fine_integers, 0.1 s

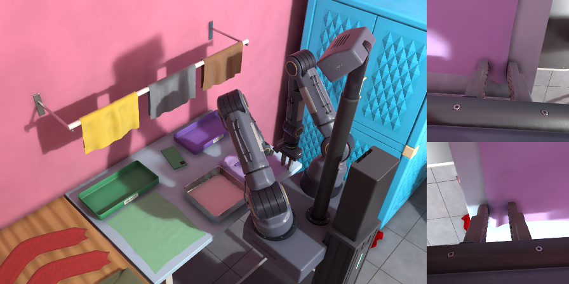R 294 -242 13, 1 0 -100, 100 -2 1, 26. L 302 -36 13, 0 0 -100, -100 2 0, 25. Base. Camera -486 996 1351, 54 -53 -65, -69 -72 2
29423,-24193,1289,22373,21938,79,2558,30176,-3581,1302,-21958,22443,-9,2509,0,0,0

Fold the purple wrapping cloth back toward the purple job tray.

29602,-24194,1039,22455,22019,-28,2258,30342,-3573,1055,-22018,22505,39,2209,6,-3,0
